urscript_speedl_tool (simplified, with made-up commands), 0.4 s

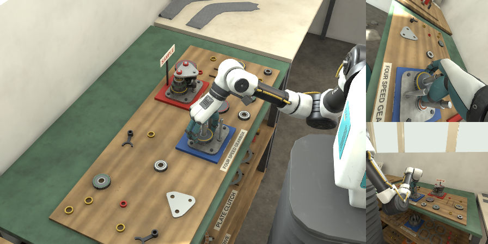R 73 1007 964, -1 100 0, -83 -1 -56, 59, tips 15 10 124, 24 84 125, 6 84 125, -10 42 56, -22 42 50. Camera 1074, 0 70 71, 100 -1 0

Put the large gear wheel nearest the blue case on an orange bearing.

speedl(in_tool([0.000, -0.001, 0.017, 0.00, 0.00, 0.00]), a=5)
rq_move(139)
set_thumb([-0.004, 0.001, 0.000])
set_index([0.000, 0.000, 0.000])
set_middle([0.000, 0.000, 0.000])
set_ring([0.001, 0.003, -0.002])
set_little([0.000, 0.000, 0.000])
